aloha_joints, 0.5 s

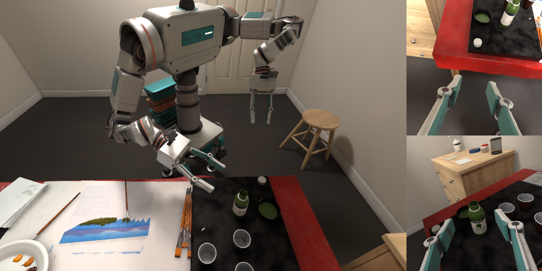R joints 2 29 19 122 -145 66 -34, 608 -414 173, 90 28 -35, 29 -96 0, 75. L joints 99 21 -98 109 -134 63 31, 566 -68 184, 40 -47 -79, -77 -64 0, 47. Torso joints 242. Camera 821 -686 643, -52 54 -66, 73 69 0
[1.725, 0.361, -1.711, 1.904, -2.338, 1.108, 0.546, 0.33, 0.028, 0.500, 0.337, 2.134, -2.527, 1.146, -0.596, 0.52, 0.242]

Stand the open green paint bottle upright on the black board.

[1.725, 0.361, -1.710, 1.904, -2.338, 1.109, 0.546, 0.33, 0.026, 0.504, 0.342, 2.138, -2.522, 1.149, -0.596, 0.52, 0.242]
